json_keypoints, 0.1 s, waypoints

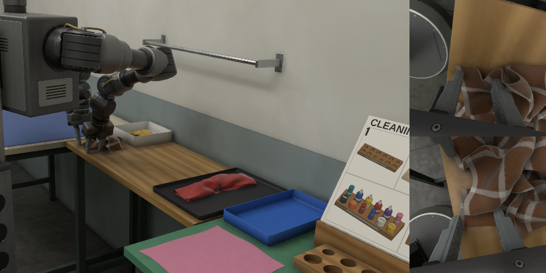R 424 84 18, 11 36 -93, 96 -29 0, 42. L 461 178 18, -5 -20 -98, 96 -29 1, 38. Base. Camera -816 -1270 598, 80 54 -27, 57 -82 5
{"right": {"points": [411.3, 41.2, 129.2, 394.3, 93.2, 18.0, 453.6, 75.3, 17.8]}, "left": {"points": [467.7, 201.9, 135.0, 489.2, 169.7, 17.7, 433.5, 186.8, 17.3]}, "base": [0.0, 0.0, 0.000]}

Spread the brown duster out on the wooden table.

{"right": {"points": [413.1, 42.3, 127.2, 395.9, 94.3, 16.0, 455.2, 76.4, 15.8]}, "left": {"points": [466.3, 199.9, 131.1, 487.5, 168.6, 13.6, 431.8, 185.6, 13.4]}}
